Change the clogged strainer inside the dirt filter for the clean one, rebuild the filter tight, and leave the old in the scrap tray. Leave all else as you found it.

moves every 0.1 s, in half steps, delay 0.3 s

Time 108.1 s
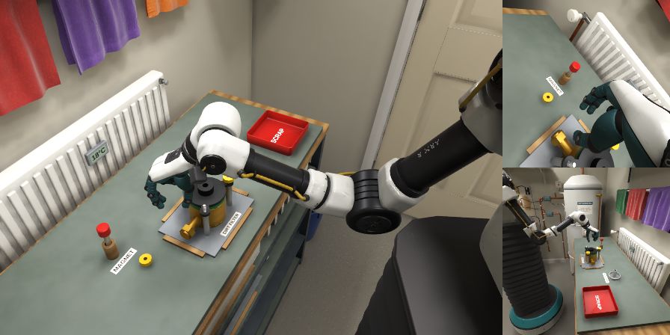C543 R463652388499600500404499528036t515521624i524572626m506572625r490541565l478540559e559634367

R565508561501610498500
R565512561501610498500
R559516558501602498500
R548520545501582498500
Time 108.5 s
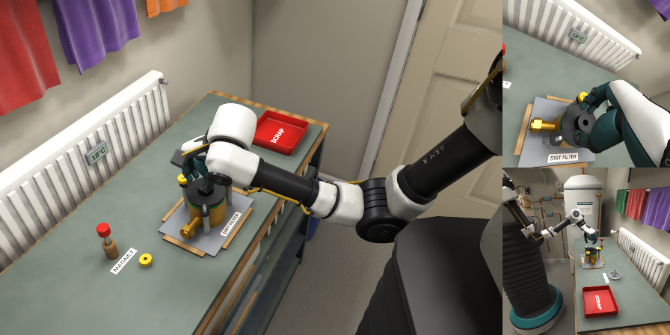C543 R475651401499600499449500586036t515521624i524572626m506572625r490540566l478539560e560635365

R533522532502558497500
R517522514499530497500
R507522504
R504520497
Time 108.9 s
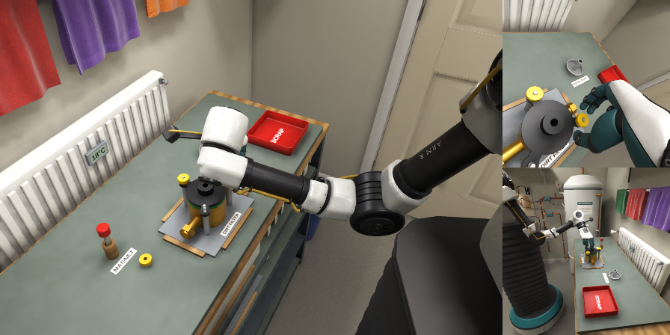C543 R486655412499600500510500600036t515521624i524572626m506572625r490540566l478539560e558633368

R502518497501500498500
R501512498
R501506498
hold
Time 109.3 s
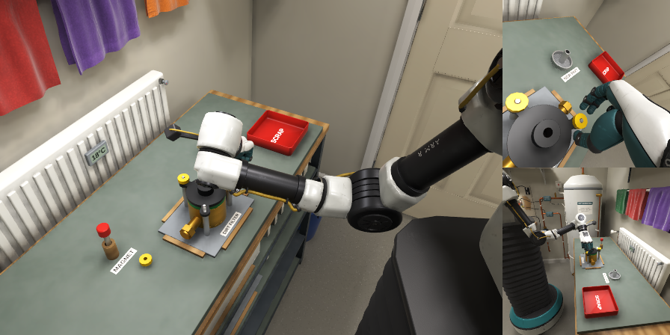C543 R487659413500600500518500598036t515521624i524572626m506572625r490540566l478539560e558633368

R501500498
hold
hold
Rt500503500i500496500m500498500
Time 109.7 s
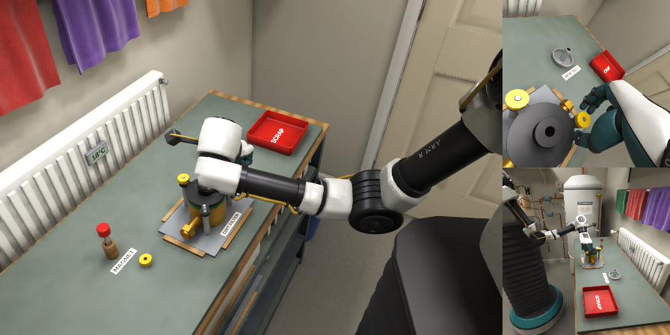C543 R487661413500600500518500598036t515521624i524572626m506572625r490540566l478539560e558633368

Rt500505500i500493500m500495500
R501496498502498501500t500505500i500493500m500495500
R501496498502496501500t500504500i500495499m500495500
R502496497500492500500t500504500m500495500
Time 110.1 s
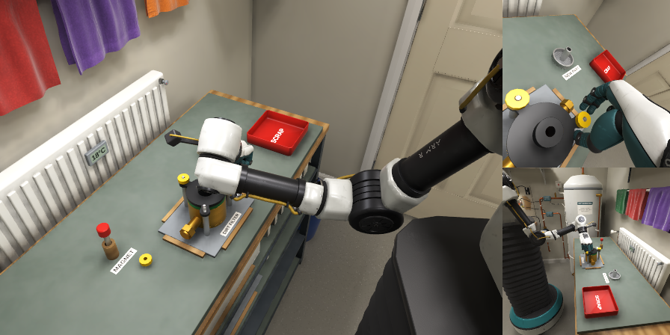C543 R487661413500600500518500598029t515524624i524567626m506569625r490540566l478539560e558633368

R502496497500482500500t500504500
R501496498499452502500t500502499i499497499m500499499
R501496498499420502500t501508498i499493499m500496498r500500498l501501498
R501496498500400500500t501513496i499491498m500494497r500500497
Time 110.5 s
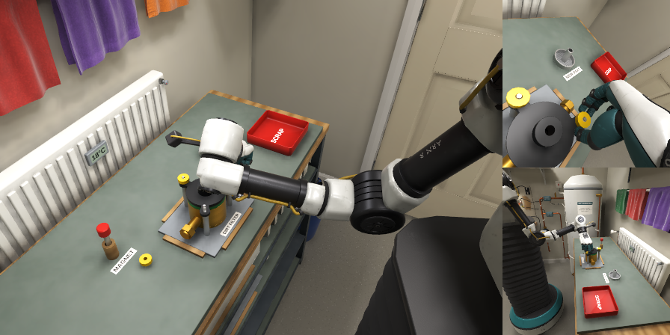C543 R487661413500600500512500599022t515528624i524565626m506565626r490540566l478539560e560633368

R502496497500396500500t500514496m500493497r500500497l501500497
R504494497502394501500t499515495i499492497m500493497r500500497l501500497
R503494499500394500500t499517494i498491497m500492497r500500497
R501494498500394500500t499518494r500500497l500500498
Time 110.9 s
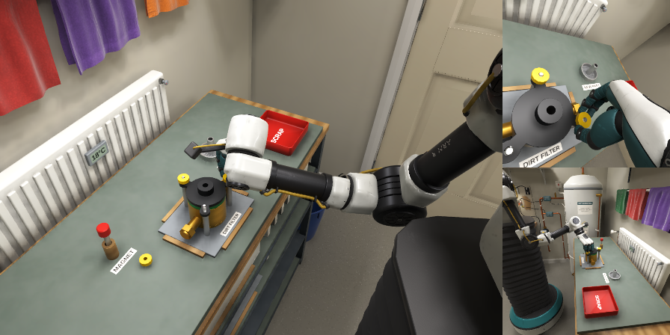C543 R487661413500600500453500588019t517529624i524563625m506564625r490540564l479540558e575634378

R501494498499402502500r500500497l500500498
R501494498499436502500l500500498
R501494498499472502500r500501497l500501498
hold
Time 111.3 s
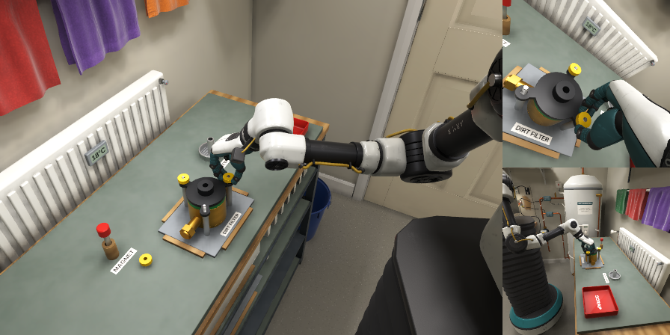C543 R487661413500600501407500537019t517530624i524563625m506564625r490540560l479540555e590623400

hold
Rt498517494r500501498l500501498
hold
R500494500
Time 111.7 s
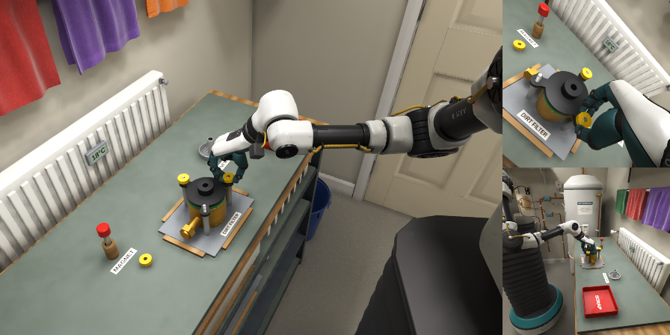C543 R487661413499600500403499525019t516530624i523563625m506565625r490541558l479540553e592619404

Rm500491496r499502499
R500492500
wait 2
Rt499509498i499495499m500495499
R498494503500502500500t500501500i500501500m499500500
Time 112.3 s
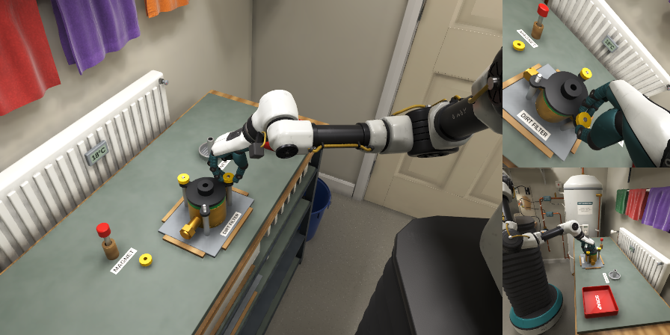C543 R487661413499600500403500525019t516530624i524563625m507565625r490543556l478541551e592619404

R492494523500524500500t500498500i500502500m500502500
R481494542501546498500t500497500i500504500m500504500
R467496543501540498500t498497499i500507500m500506500r500499502l500499501
R454498529500520500500t498499499m500505500r501496504l501498505
R451498502t500502499r500499505l501498505
R457498478r500499503l501498504
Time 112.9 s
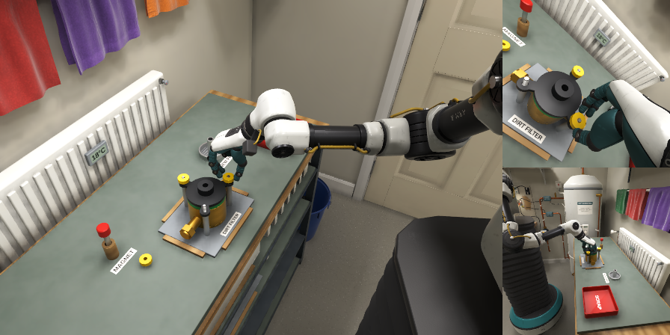C543 R485660419500600500410500545033t514520625i524568625m506569625r490543556l478541551e586622400

R475498459t503502500r500501505l500500504
R499498449t504500501
R522498455t504498501l500501503
R540498474t502497501r500500502
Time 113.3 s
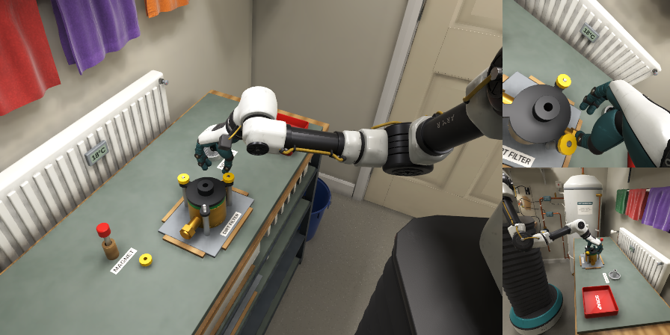C543 R477660419500600500411500546034t512523623i524571625m506572625r490541561l479539556e577627393

R545498502t501496501l501500501
R540500522t499496501r500499501
R522498539t497497500r500499501
R500496546t493499500
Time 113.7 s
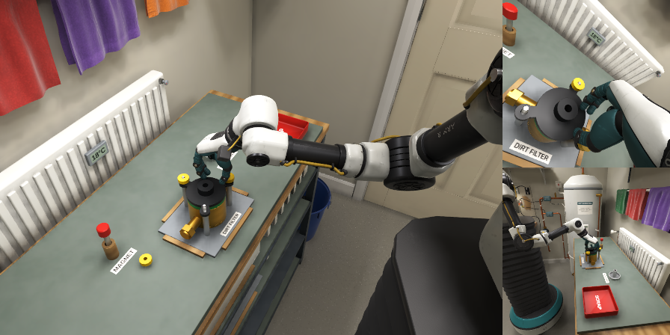C543 R481660412500600500412500547033t518523624i524571625m506572625r490541565l478539559e583628393

R472496537t493503499
R455496519t495507499
R452496492t498507499
R460496469t501506500
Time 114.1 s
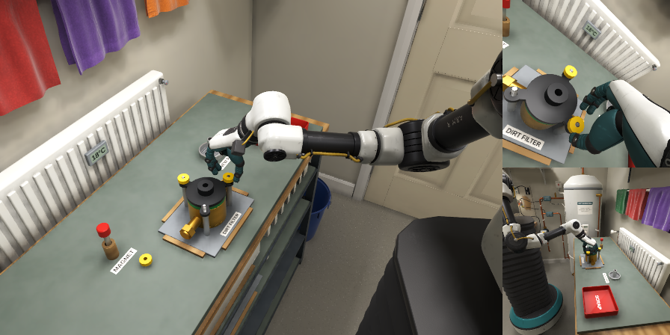C543 R484660420500600500412500547040t514516625i524571625m506572625r490540566l479539560e585623400

R484496455t503503500
R508496452t504501500
R533498466t504499500
R545500484t502496501
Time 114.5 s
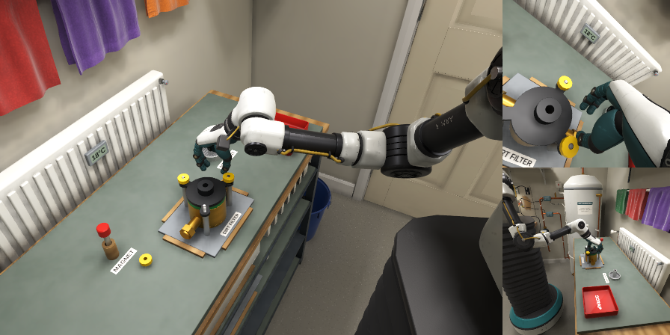C543 R476660418500600500411500546032t511524624i524571625m506572625r490540566l479539560e576627392

R544496511t501496501
R534498530t498494501
R512498545t495495501
R490498547t492499500
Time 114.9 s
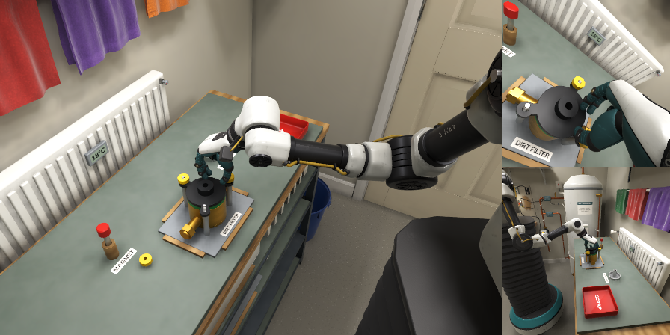C543 R482660412500600500412500547031t519526624i524571625m506572625r490540566l479539560e584627394

R465496533t493504499
R451494510t496507499
R453494481t499506499
R468494462t502505499
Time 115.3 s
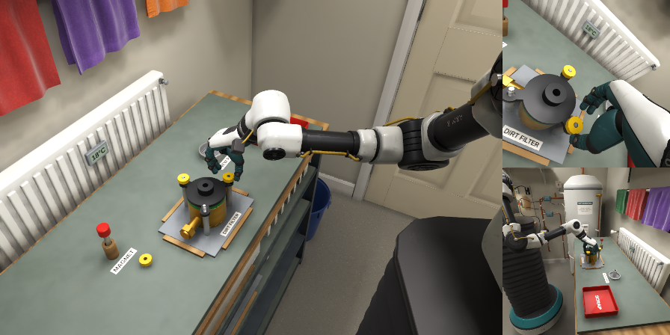C543 R484661420500600500412500547041t514515625i524571625m506572625r490540566l479539560e584623400

R495496451t504503500
R518498455t505499501
R538498473t503498501
R547500494t502494501
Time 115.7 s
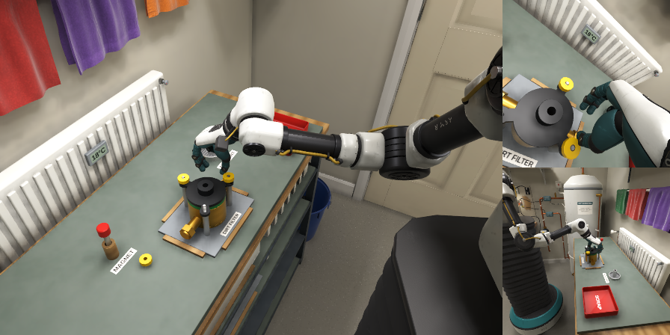C543 R476660415500600500411500546031t512525623i524571625m506572625r490540566l479539560e577628392

R542500519t500492501
R530500537t497491501
R506498547t492493501
R482498545t490500500
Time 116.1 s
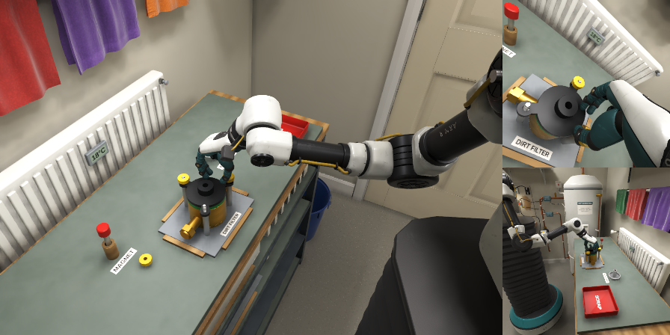C543 R483660413499600499412500547032t522525624i524571625m506572625r490540566l479539560e585627395

R459496525t493505499
R452496501t497507499
R460496473t500505499
R477496455t503504500
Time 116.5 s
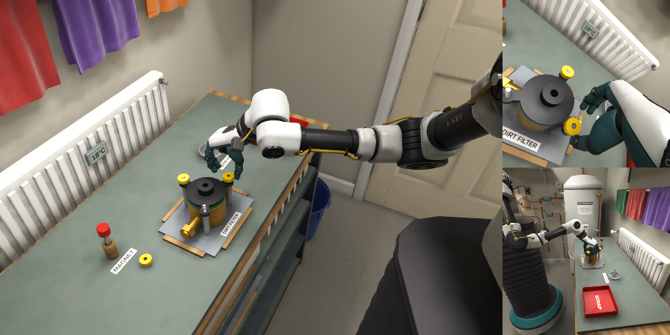C543 R482660421500600500412500547040t512516625i524571625m506572625r490540566l479539560e583623399

R502496451t506502501
R528498458t507499501
R545500481t505496501
R548498504t502495501
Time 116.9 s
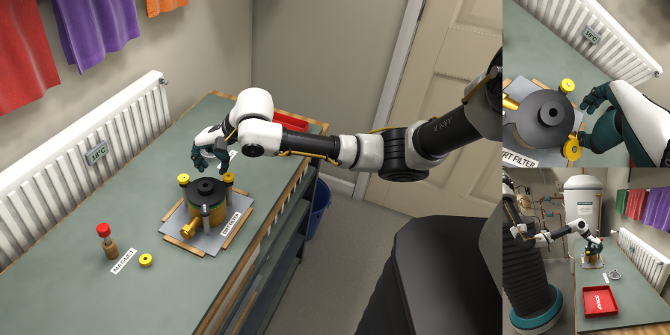C543 R476660416500600500411500546031t510525623i524571625m506572625r490540566l479539560e576628391

R537496528t500495501
R520496543t496495500
R494496544t493498500
R471498536t492504499
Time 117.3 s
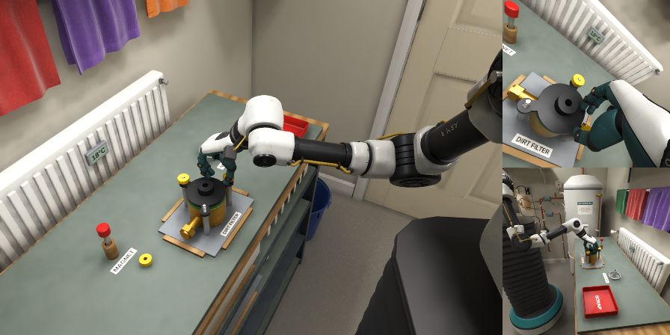C543 R483660413499600500412500547033t521523624i524571625m506572625r490540566l479539560e585626396

R454496513t495508499
R451496489t499509499
R467496465t501506500
R485496453t504504500
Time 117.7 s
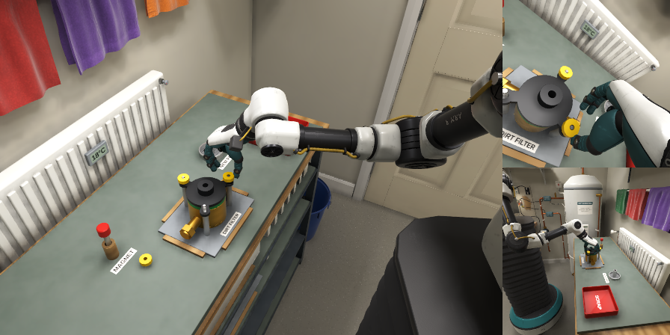C543 R481660421500600499412500547039t512517624i524571625m506572625r490540566l479539560e582624398

R512496454t506501501
R535498465t506497501
R553498486t504496501
R560498503t501493501
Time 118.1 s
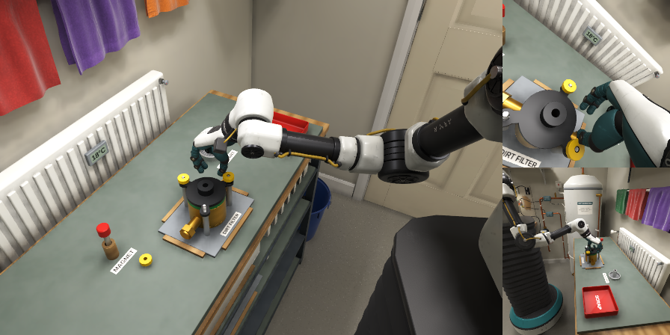C543 R477660414500600500411500546030t513526624i524571625m506572625r490540566l479539560e577628391

R544496508t498493500
R520496504t497496500
Rt497500500
hold
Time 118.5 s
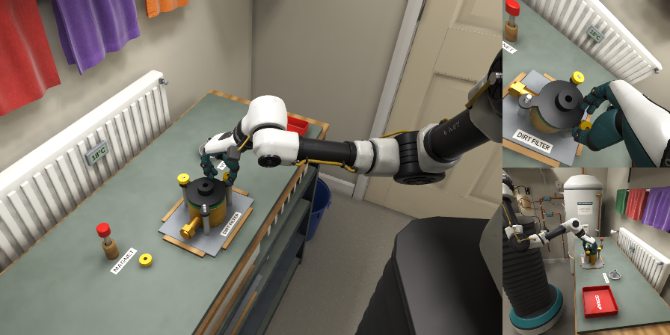C543 R486660413500600500412500547034t518522625i524571625m506572625r490540566l479539560e588625397

hold
hold
hold
R498500499
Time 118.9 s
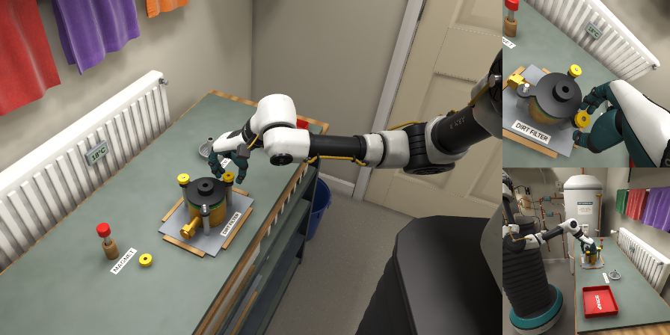C543 R487660413500600500412500547035t515521625i524571625m506572625r490540566l479539560e589625397

hold
hold
hold
Rt500506500i500495500m500496500
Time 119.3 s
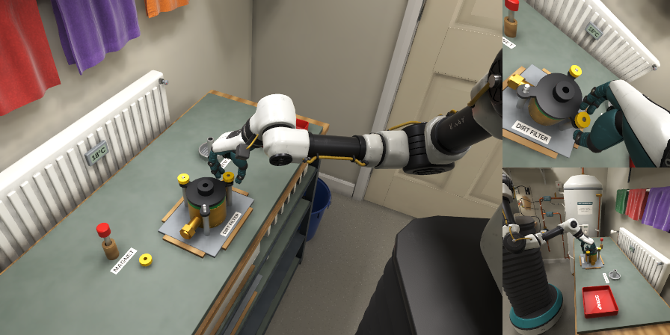C543 R487660413500600500412500547035t515521625i524571625m506572625r490540566l479539560e589625397

hold
R502496497502498501500t500505500i500495500m500495500
Rt500505500i500495500m500495500
R501498498500492500500t500501500i500499500m500498500
R498498499501484498500t500506498i500497499m500498499r500500499l500500499
